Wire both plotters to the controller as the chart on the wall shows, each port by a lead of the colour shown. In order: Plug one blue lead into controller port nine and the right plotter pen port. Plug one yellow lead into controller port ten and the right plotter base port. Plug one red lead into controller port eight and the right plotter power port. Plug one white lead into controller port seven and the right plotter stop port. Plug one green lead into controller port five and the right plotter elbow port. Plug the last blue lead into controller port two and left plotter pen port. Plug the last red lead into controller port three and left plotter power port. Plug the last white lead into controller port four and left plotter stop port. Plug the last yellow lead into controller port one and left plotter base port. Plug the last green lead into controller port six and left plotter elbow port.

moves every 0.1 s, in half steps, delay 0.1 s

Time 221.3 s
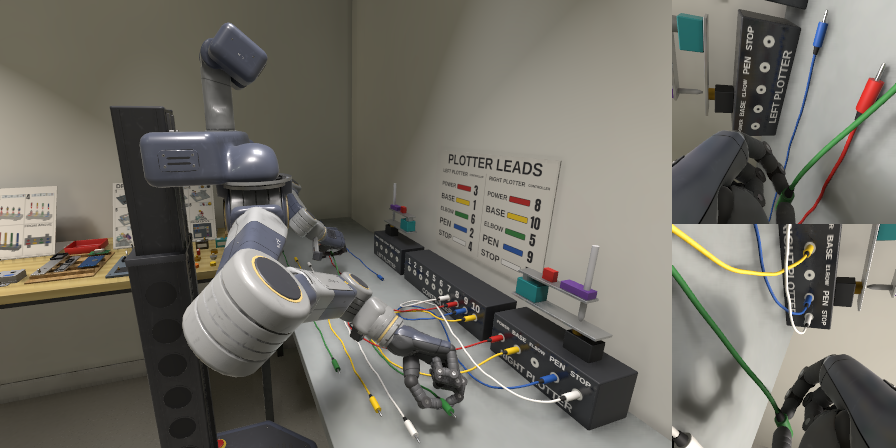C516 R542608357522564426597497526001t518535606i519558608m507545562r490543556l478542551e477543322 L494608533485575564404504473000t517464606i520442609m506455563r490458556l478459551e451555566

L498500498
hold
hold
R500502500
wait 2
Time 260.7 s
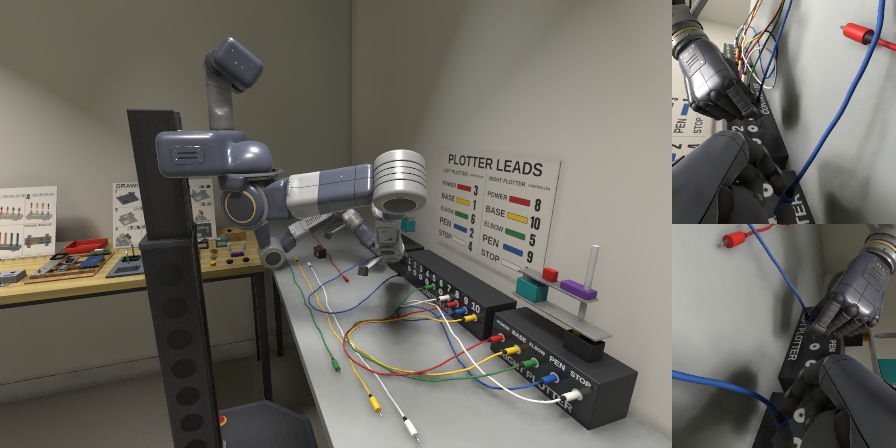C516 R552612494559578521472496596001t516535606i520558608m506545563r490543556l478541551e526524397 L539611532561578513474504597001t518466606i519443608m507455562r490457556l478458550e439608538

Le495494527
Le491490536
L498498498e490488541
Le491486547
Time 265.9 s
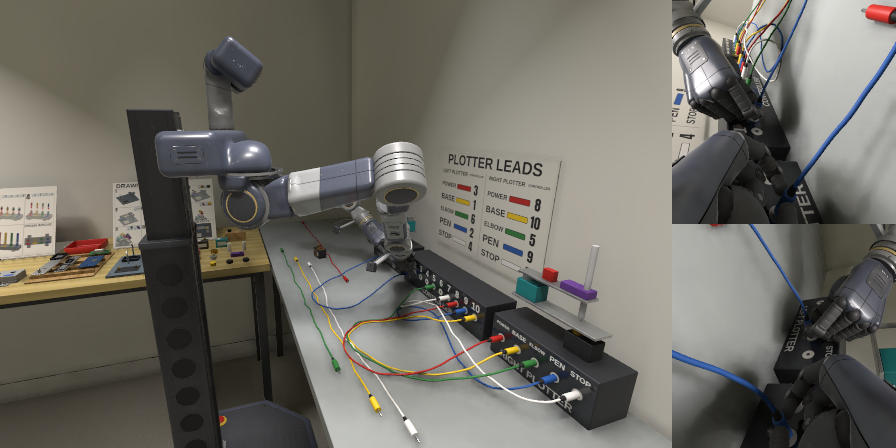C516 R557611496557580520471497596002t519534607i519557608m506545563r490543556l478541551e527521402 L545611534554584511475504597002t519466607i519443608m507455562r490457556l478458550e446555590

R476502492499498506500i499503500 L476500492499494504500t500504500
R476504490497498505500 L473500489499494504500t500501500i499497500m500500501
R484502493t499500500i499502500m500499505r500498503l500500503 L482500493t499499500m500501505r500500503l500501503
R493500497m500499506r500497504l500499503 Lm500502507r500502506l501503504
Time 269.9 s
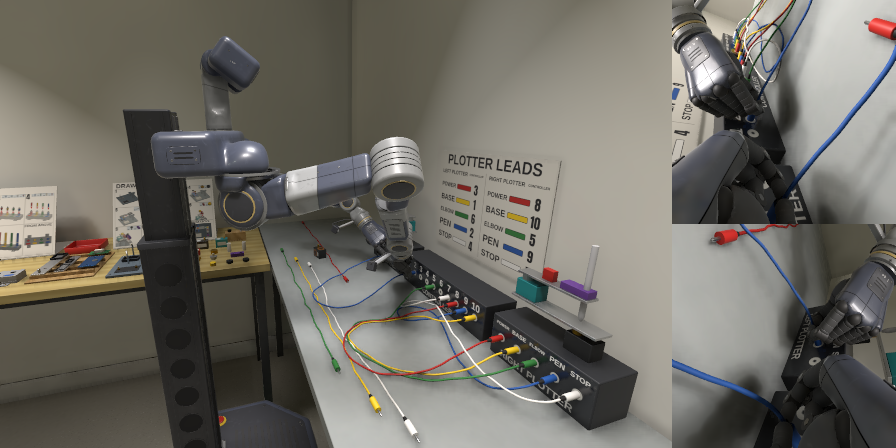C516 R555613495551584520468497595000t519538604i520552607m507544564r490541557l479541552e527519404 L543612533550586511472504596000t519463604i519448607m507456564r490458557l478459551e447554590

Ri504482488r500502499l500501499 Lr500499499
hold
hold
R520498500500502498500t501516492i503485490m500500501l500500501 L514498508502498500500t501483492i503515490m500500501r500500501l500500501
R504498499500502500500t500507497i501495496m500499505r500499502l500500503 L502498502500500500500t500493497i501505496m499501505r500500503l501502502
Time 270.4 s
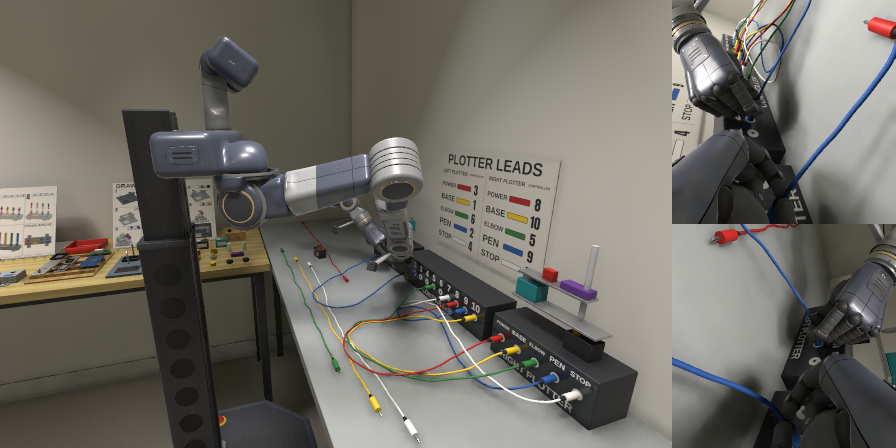C516 R555613495552583520468497595000t519538604i519552606m507545563r490543556l478542551e527520404 L543612533550586511472504596000t519462604i519448607m507455563r490457556l478458551e447555590

R500496500502504502500t499496502i499508500m500501507r500498507l501498506 L500496498t499504502i499492500m499499507r500502508l500501504
R500492498502508502500t498491504i498512501m500499509r500498505l501498507 L498492498t499508502i498488501m499501510r500501506l500502505
R491476494505510503500t498490504i498512501r500499503 L487476496t499509502i498488501r500501503e495478507
R476462490505514505500t499492502i499508502r500500502l500499503 L476462494t498509502m500501504r500500502l500500502
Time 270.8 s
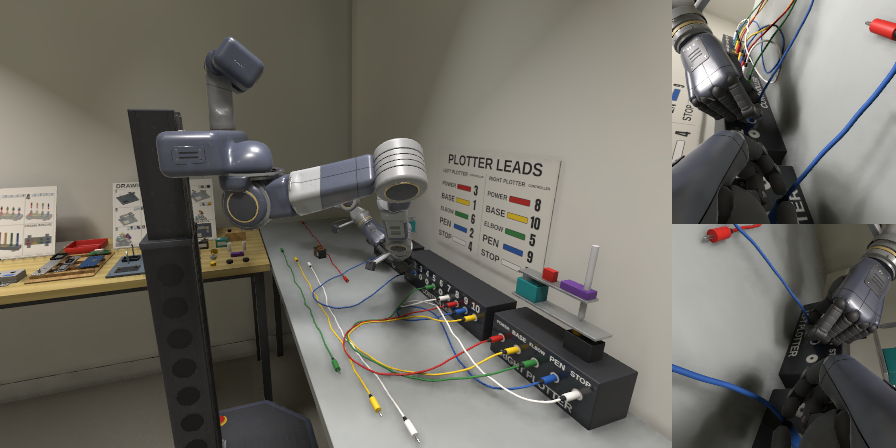C516 R555612495552584519472495596005t518533607i518561607m507544571r490541562l479540557e527519402 L543611533550586511472504596005t519467606i518439607m506456572r490459563l478460556e446554591

R460452485507516505500t500498499i500502500m500500502r500500502 L461452489t499503500i500498500r500500502l501500502
R454448485509518506500i500499500r500500502 L449446492t499500500r500500502
R462462491508524509500r500500502 L442460513502498500500t500498500i500501500r500500502e444468517
R471482499506532511500r500500502 L439478543502492500500l500500502e423480515
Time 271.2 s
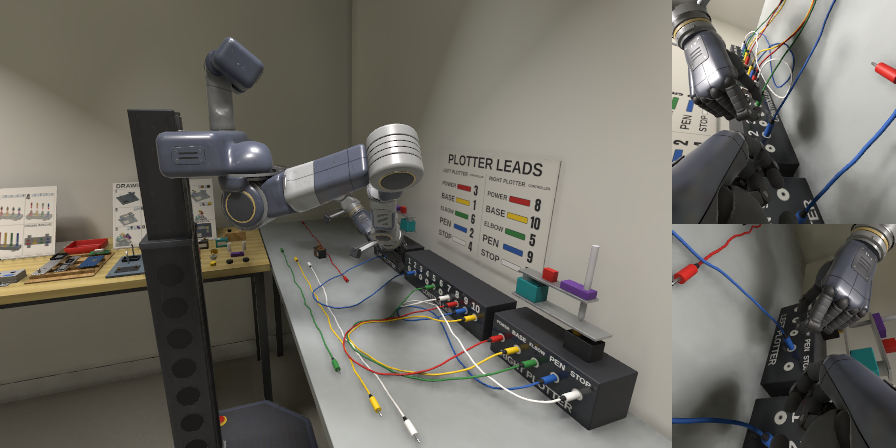C516 R548603492550585518484489598011t517529607i518565608m507543574r490541564l478539559e523513396 L535602532550586511472504596011t517472606i518435608m506457574r490459565l479461558e440546593

R477494507504532511500r500500502 L442490568500486500500r500501501e410490509
R477496509504530511500 L447494582502482500500
R476494511502530510500 L452496587502480500500
R473494509502528510500 L456498588502476500500e418500489
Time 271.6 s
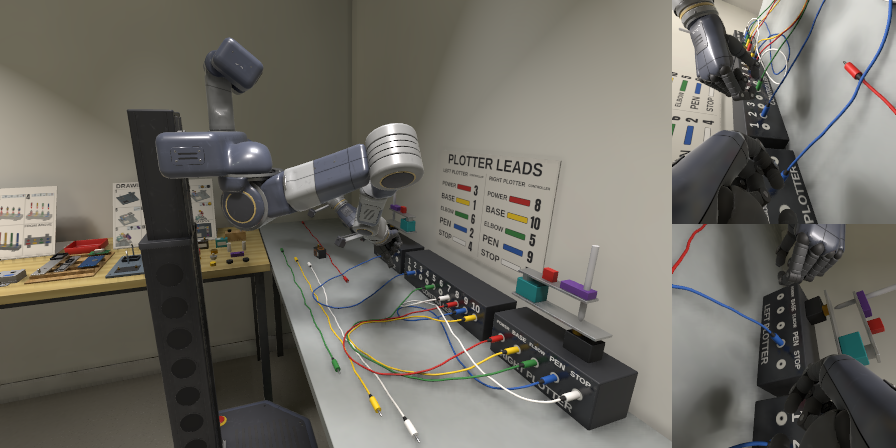C516 R541600493545589509512484598010t517529606i518565608m507543574r490540566l478539559e524513398 L521599548549585518461503592010t517471607i518435608m506457574r490460566l478461560e421543595

R472496512502524508500 L458498590504474499500e426488488
R472498512499524506500 L458498590504474499500e434488484
R472496514499524506500 L458498590504472499500
R474496513499522504500 L458498590504470499500
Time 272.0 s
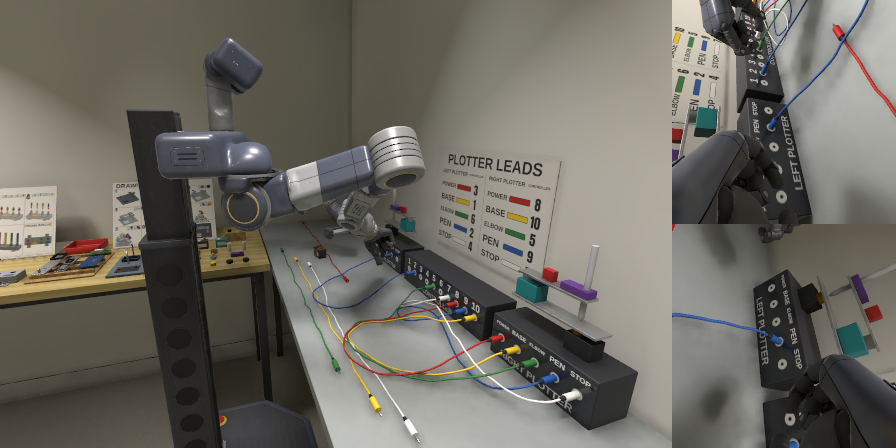C516 R535599496541591501532485594010t517529606i518565608m507543574r490540566l478539559e526514405 L511599569545584529443502582010t517471607i518435608m506457574r490460566l478461560e403542592

R472500514497520505500e508502551 L458498590504470499500e447492478
R472498514496520503500e507500556 L458498590504468499500e453486481
R472498514496520503500e504502554 L458498590504468499500e458488482
R472500514496520503500 L458498590506468499500e466488482
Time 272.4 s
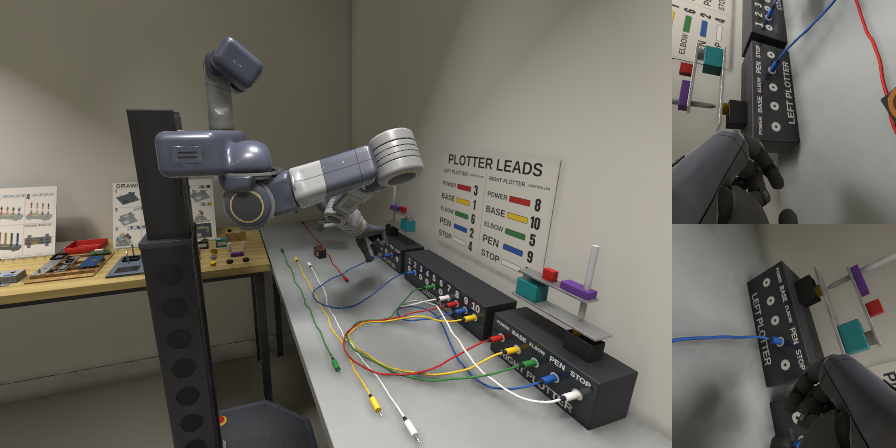C516 R529599499537592493547488588010t517529606i518565608m507543574r490540566l478539559e528515416 L502599590537583541425501566010t517471607i518435608m506457574r490460566l478461560e390541587

R474500515496520501500 L458496590506466499500e470488483
R474500515496518501500 L458496588504466499500e477488486
R474502515494518499500 L458498588504466497500e482484489
R474506513494518499500 L456498590506466497500e486484492
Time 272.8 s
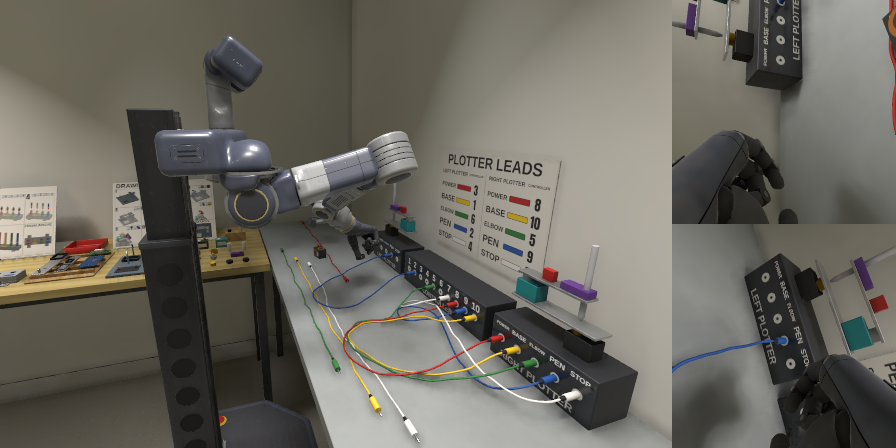C516 R523600502534593484559492580010t517529606i518565608m507543574r490540566l478539559e528516428 L492598611526582552411500545010t517471607i518435608m506457574r490460566l478461560e383539583

R472508514494518499500 L458496590506466499500
R474508513492520500500 L458496590504468499500
R476512513491520498500 L458496588504468499500e500494502
R478512512491520498500 L458496588506468499500e507492505
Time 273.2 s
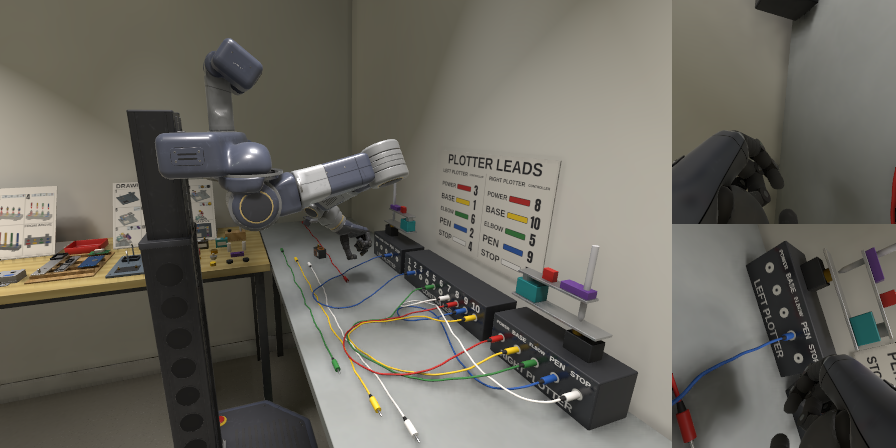C516 R518601505532591475569495572010t517529606i518565608m507543574r490540566l478539559e526520442 L483598629514580559403500524010t517471607i518435608m506457574r490460566l478461560e381537582

R478514511491520498500 L458496590506468499500e507498507
R479516508491520496500 L458498588504470497500e510504508
R483516507491522496500 L458496588504472497500e514502511
R485516505491522496500 L456498588504472499500e519506513
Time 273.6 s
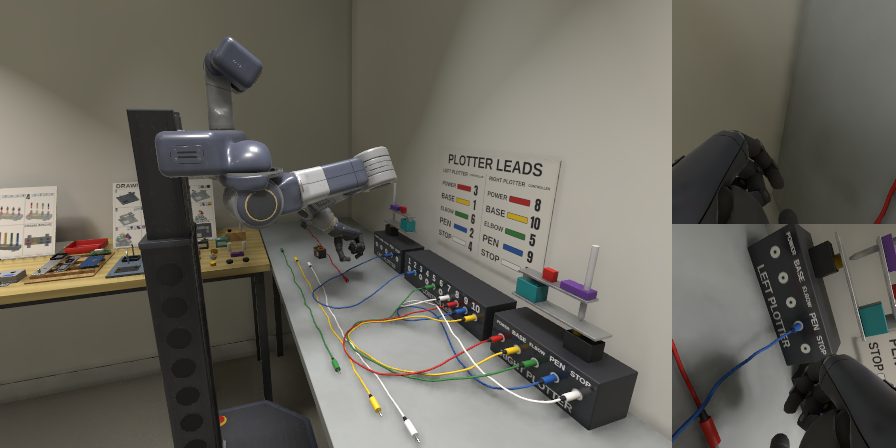C516 R513605507529589464580498560010t517529606i518565608m507543574r490540566l478539559e522525454 L474598650501578562400501500010t517471607i518435608m506457574r490460566l478461560e382536583

R487516505491522494500 L458498590506472499500
R489516504491522494500 L458502590506474499500
R490514502493522495500 L460514585504478499500e532520516
R490514502493520495500 L462528579504480499500e538526519
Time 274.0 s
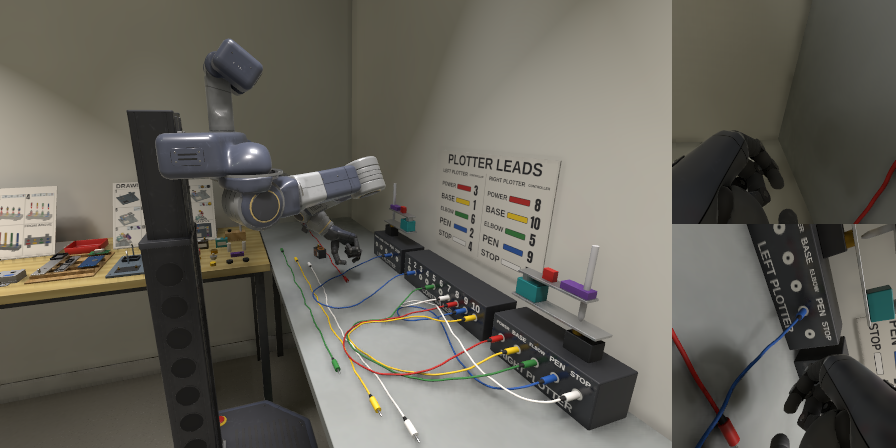C516 R510609508525584452590498544010t517529606i518565608m507543574r490540566l478539559e517531464 L462599673487576563403502477010t517471607i518435608m506457574r490460566l478461560e387539586

R490512502493520495500 L468540567504482499500e540536517
R492512502495518495500 L474548556502488500500e539546513
R492508502495514495500 L480542543502494500500
R494508499497512496500 L485536527
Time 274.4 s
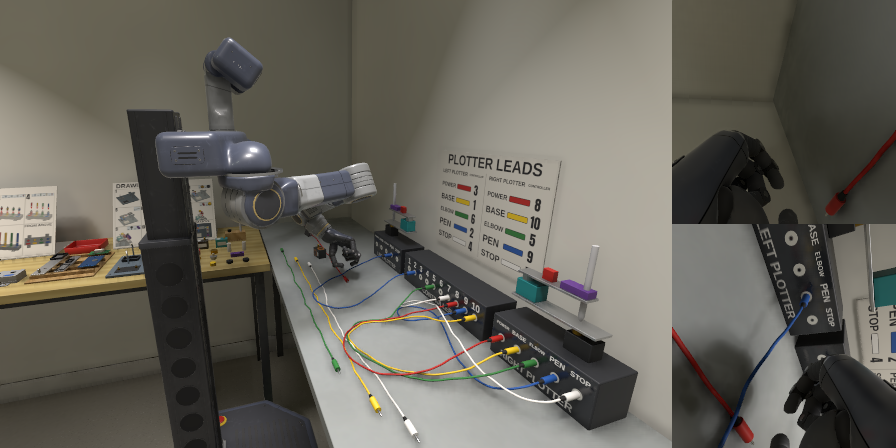C516 R508612509520581445595497530010t517529606i518565608m507543574r490540566l478539559e512535470 L456608688480576562406503466010t517471607i518435608m506457574r490460566l478461560e395546589

R496504499 L492520512
hold
R500498498500500500500
hold
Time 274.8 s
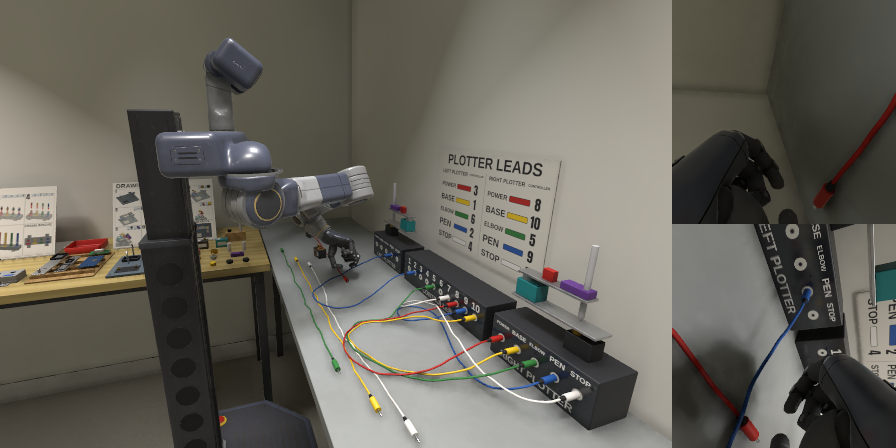C516 R508612509519580443596496526010t517529606i518565608m507543574r490540566l478539559e510537472 L454612691480576562406503465010t517471607i518435608m506457574r490460566l478461560e398552589

L497498496
hold
R497510494t500502500i500499500 L499508496500502500500
R496528491500498500500t501504499i501496499m500500498r500500498l501500499 L500526492500506500500
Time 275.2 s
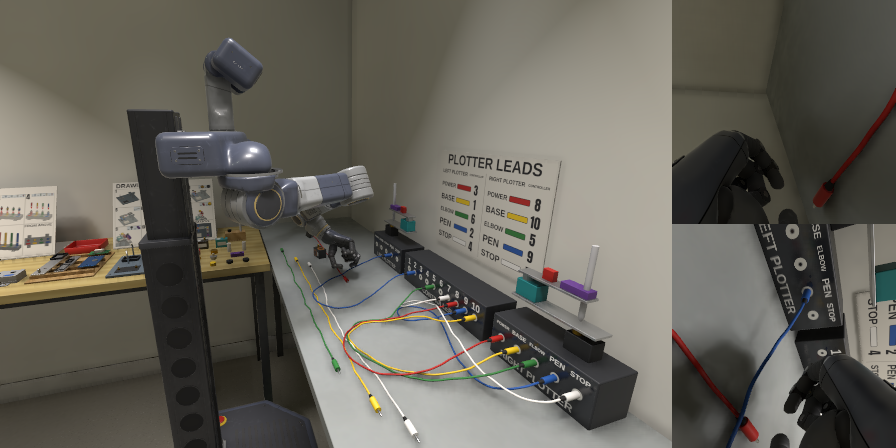C516 R508613509519580443596496526010t517529606i518565608m507543574r490540566l478539559e510537472 L454612691480575562406503466010t517471607i518435608m506457574r490460566l478461560e398552589

R496538493t500502499i500499499m499500500r500499500l501500500e491520508 L500538492500506500500
R499538494500498500500t500499500i500500501 L497538496502506500500
R497532496500498500500t500499501i500501501m500500501r500500501l500500501 L499530496
R497526496 L499522494
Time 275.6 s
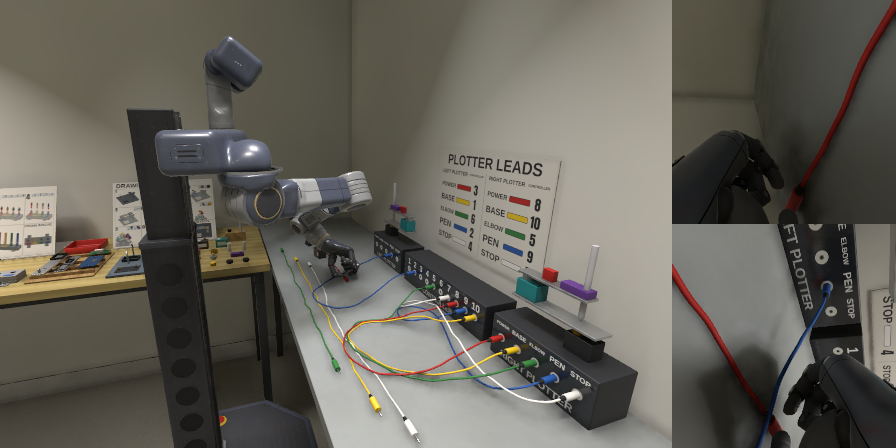C516 R507621508519580443596497528008t518531606i518563608m506543574r490540566l479539559e509541473 L454621691482575563405503470010t517471607i518435608m506457574r490460566l478461560e400559588

R500514498 L499512496
hold
Rt501499501
R500506498 Li500501500
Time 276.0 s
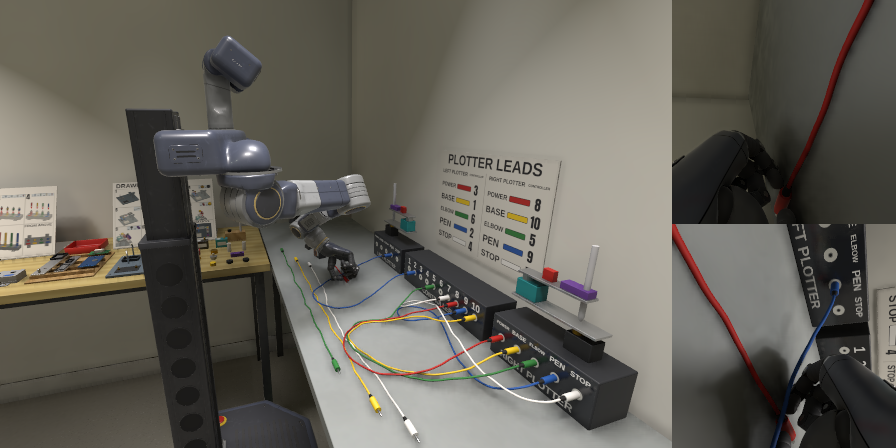C516 R507623508520580443596496528007t517531606i518564608m506543574r490540566l479539560e509544473 L454623690483575564405504470009t516470606i517435608m506457574r490460566l478461560e401562587

Ri499500500 Lt502501501
Rt501504501i500495501 Lt501497500i500505500
Lt501496500
Ri501495500
Rt501502500i501495500 Lt501497501i501505500
Ri501495500 Li501505500
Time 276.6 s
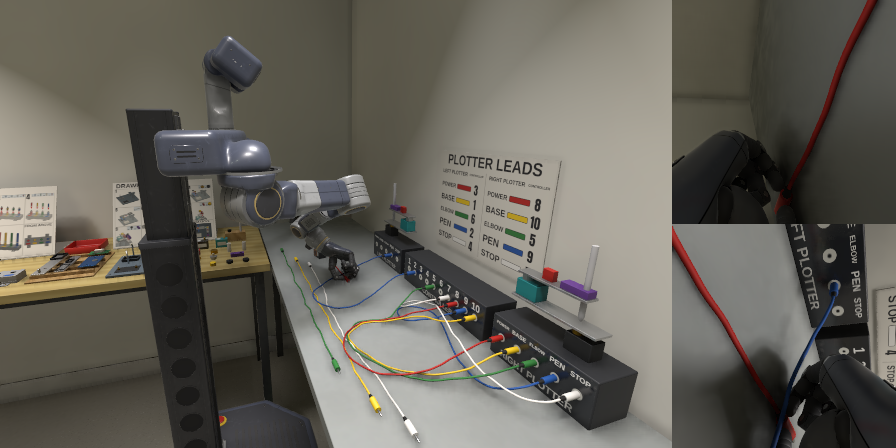C516 R508623508520580443596496528003t517534606i518561608m506543574r490540566l479539560e509544473 L455623690483575564405504470005t517467606i518438608m506457574r490460566l478461560e401562587

Rt501499500i501495500 L497504496498500500500t501501501
Rt501501499i501497498 Lt501504500i501505500
Rt502509495i502490494m500500497r500500497l500500498 Li500505500
Rt502517490i503484490l501500497 Li500505500
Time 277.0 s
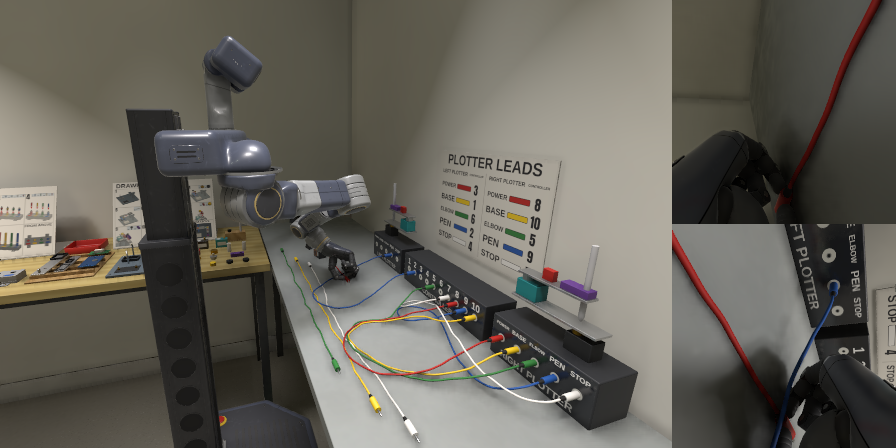C516 R508623508520580443596496528002t517534606i519559608m506543574r490540566l479539560e509544473 L455622690483575564405504470003t517467606i519441608m506457574r490460566l478461560e402562587

Rt503518490i503483490m500500497r500500497 Li500505500
Rt503519489i503482489m500500497r500500497l501501497 Li501505500
Rm500500497r500500497 Li500503499
Rm500500497r500500497l500500498 Lt501492497i502507496m500500499r500500499l501500499
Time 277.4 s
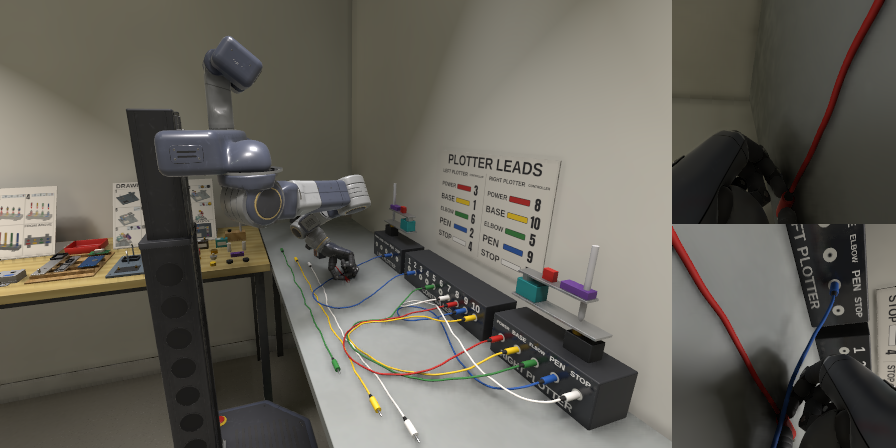C516 R508623508520580443596496528000t517536605i519558607m507543571r490540563l479539557e509544473 L455622690483575564405504470004t518469606i519444608m506457574r490460566l478461560e402562587

Rm500500497r500500497l500500498 Lt502484493i503513491m500500497r500500497l501500497
Lt502480489i504517487
Ri503481489m500500497r500501497l500501498 Lt502481489m500500497r500500497l501500497
R497502494 L499502494t502480489i504520486m500500497r500500497l501500498
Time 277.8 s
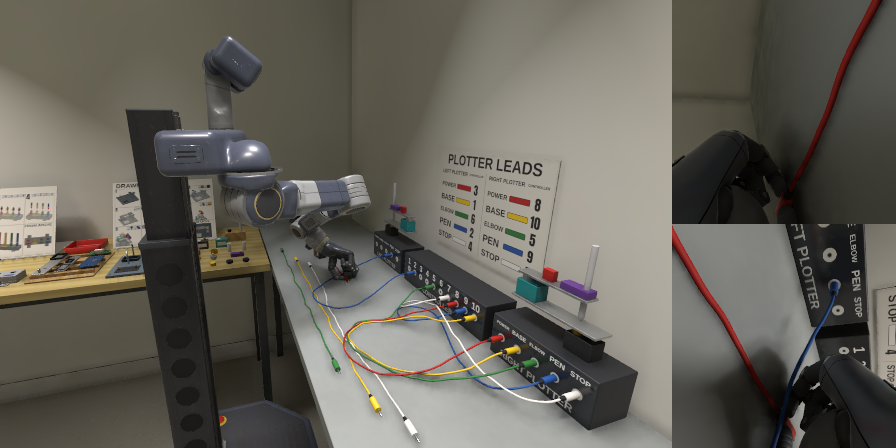C516 R508623508520580443596496528000t517536605i519559607m507544566r490540559l479540554e509544473 L455622690483575564405504470001t518467606i519444608m506457572r490460564l479461557e401562587

R498494490 L502494489m500500497l500500498
R504486479498500500500m500501498r499501499l500501499 L508486480502500500500t503481488m500500497r500500497l500500498
R510478466496500499500t503517489i503483489 L515476464506500501500e471448506
R513476461494500499500t502513492i502487492m500501498r500501499l500501498e517478484 L517472454509498502500t502485490i503517487m500500497r500499497l500499498e473434509
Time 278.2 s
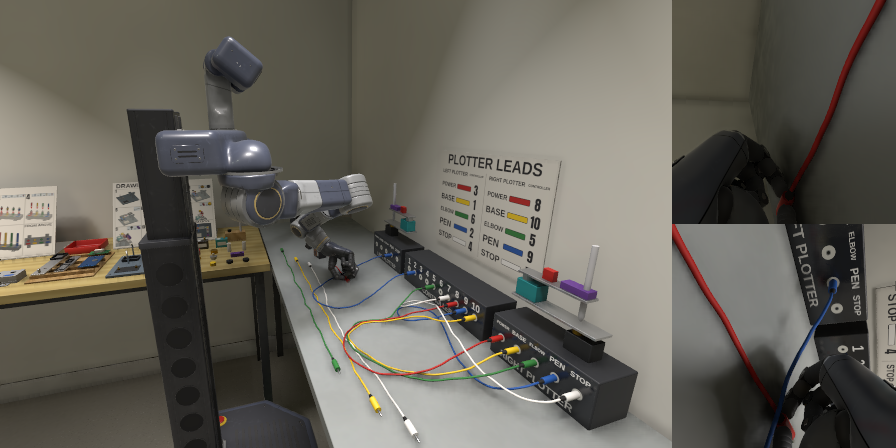C516 R508622506520580443596496528000t517536606i519558608m507544564r490541557l479541552e510543472 L456622689483575564405504470001t517466607i519444609m506457568r490460561l479460555e399560587

R511476463494500499500t501508495i501491495m500501498r500501498 L519478451507500503500t501489493i502514491m500500497r500499497l500499498e477466498
R510480467496500499500i501492495m500501499r500501499 L522482455504500501500t501487491i503516489m500500497l500499498e477508486
R510480469495500497500r499502499 L520482455506500501500t501487492i502515490m500499497r500499498l500499498e476532480
R513472463491500498500m500500501e506462491 L525472448509500502500t501492495i501511493
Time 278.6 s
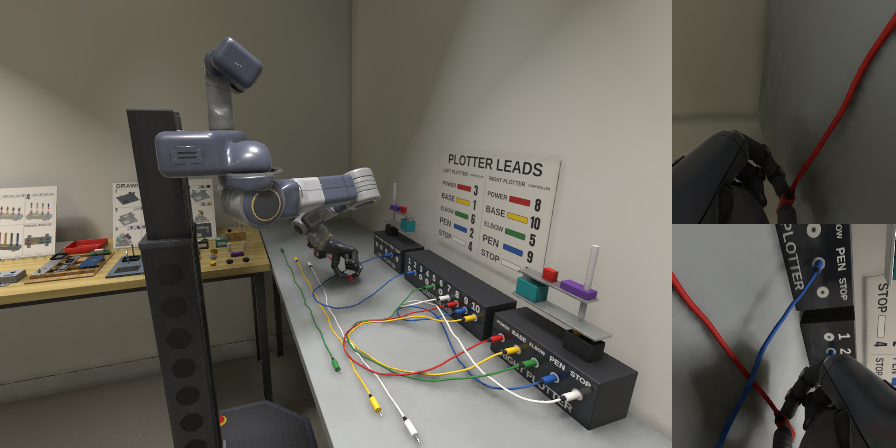C516 R511617499520577440596497528001t517535606i519558608m507545562r490542555l478542550e514538467 L460617679481571568405503470001t518466607i520445609m506457565r490459557l479459552e393553587

R516466456491502498500e509452486 L529464439511498504500r499499499l500499499
R512468459493502497500t502510495i501491495e508466486 L525464442511498504500t501491494i501512492m500499499r499498499
R510474467493500497500t502509496i501492495 L520468455511500502500t501492495i499511493
R504484481l500500501 L510484476t501490494i500513491
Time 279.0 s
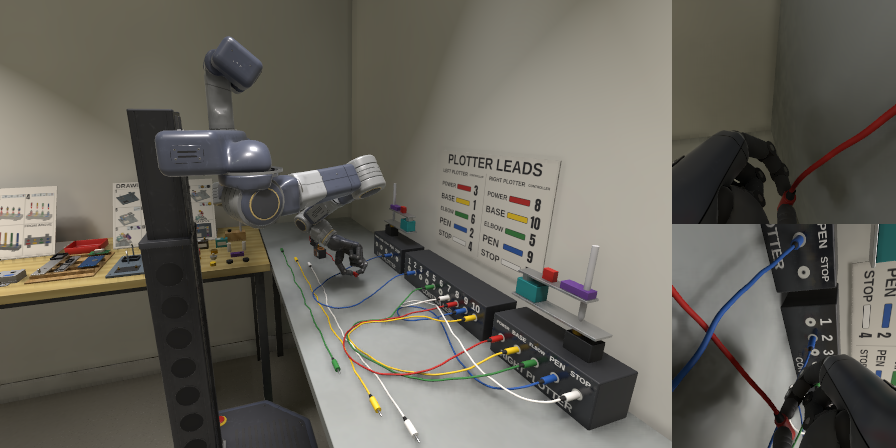C516 R514610490522573436596496528001t517535606i519558608m507545562r489543555l478542550e517530464 L466610667480566573405504470001t518466606i522445609m506455562r490458556l478458551e388563580

Rr500500501 L502494491502500502500t501492496i500511493
hold
L500498498t501492495m500500501
R500500498
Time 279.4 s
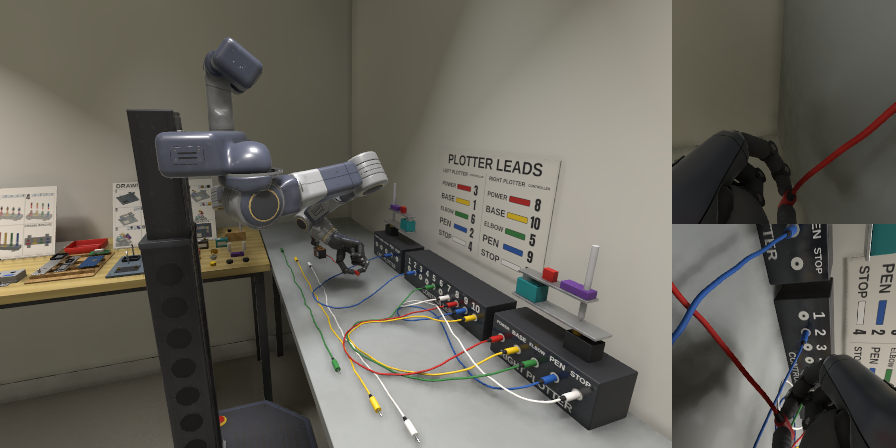C516 R515608488522572434596496528001t518535606i519557608m507545563r490543556l478542551e517529463 L467608665479563574405504470001t518466606i525446609m506455562r490457556l478458551e387565579

hold
hold
R504500479500498500500 L511504482498502500500t503492496i495510493
R512500459500496500500 L525510462494504499500
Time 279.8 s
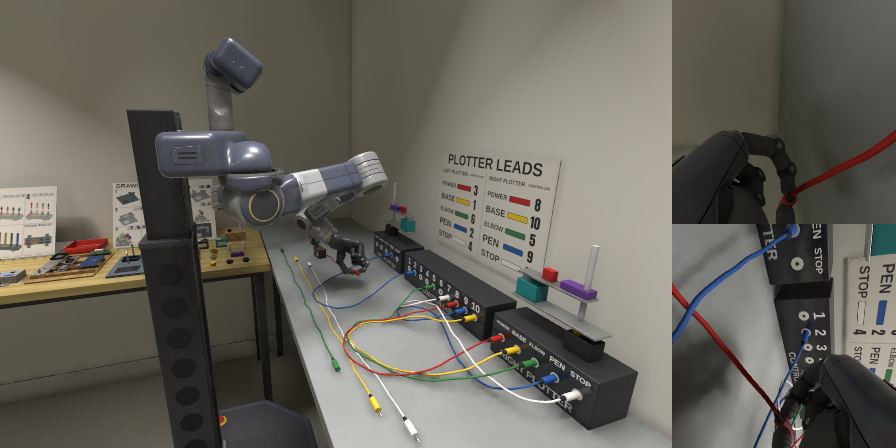C516 R515608488522572434596496528001t518535606i519557608m507545563r490543556l478542551e517529463 L467608665479563574405504470000t517466606i526447609m506455563r490457556l478458551e387565579

R518500446500492500500 L535512448492506500500
R518498437500490500500e520478457 L539514441490508500500
R518498437500492500500 L539520439488508500500t502491494i502510494
R517500444500492500500 L534526446490508502500
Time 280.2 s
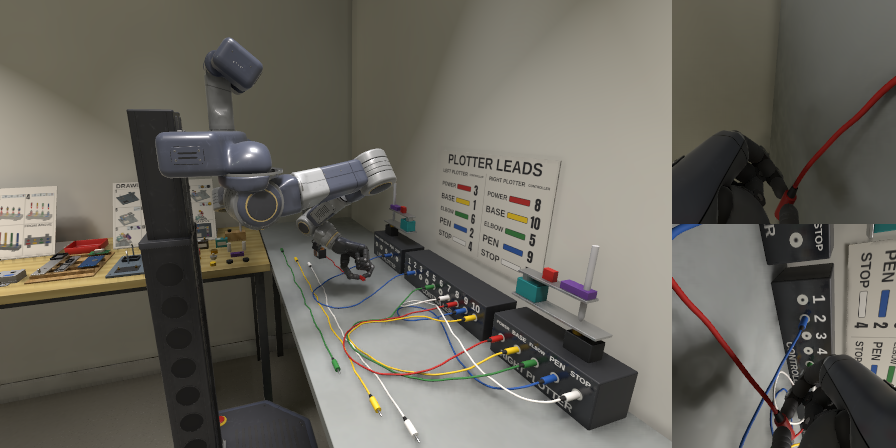C516 R519608477526572435594496533001t518535606i519557608m507545563r490543556l478542551e522526454 L475611654483568571403502474002t519467608i519445609m506455563r490457556l478458551e388567579

R513500453500492500500 L523534461492506502500
R510498459500494500500 L513538475
R506498470 L506532487498502498500
R504500481e504488489 L500524492
